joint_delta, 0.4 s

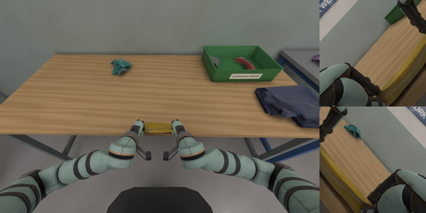R joints 33 35 -60 131 18 -105 101, 413 -65 38, 35 5 -93, 93 12 36, 1, tips 13 30 106, 15 44 106, 3 43 107. L joints 29 36 -55 133 17 -101 96, 413 81 37, 35 -5 -94, -93 13 -35, 0, tips 14 -29 106, 20 -42 105, 2 -43 106. Torso joints 225. Base. Head 0 43. Camera 150 0 542, 62 0 -78, 0 -100 0

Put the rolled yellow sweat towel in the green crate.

R533447624464776378458499t501520493i501489496m501492496 L543444613464778357469499t501477491i496512494m502508496 B500500500
